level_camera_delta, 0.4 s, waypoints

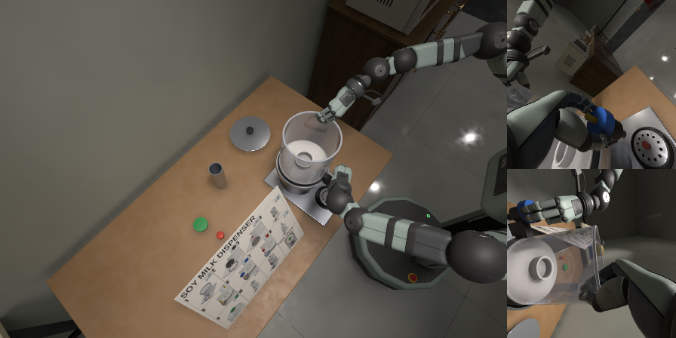R 202 706 486, -56 83 5, -48 -27 -83, 0, tips 13 31 104, 18 40 104, 4 42 103, -11 47 101. L 269 823 322, 7 98 20, -35 21 -91, 41, tips 12 -11 105, 20 -66 106, 5 -65 105, -8 -36 47. Base. Camera 1030, -2 91 41, 100 3 0

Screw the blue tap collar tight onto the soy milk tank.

R499500501499502501500t509536478i498485491m501486490r502489495 L499500500500499500503t500501500i500498500m499498500r500500500 B500500500
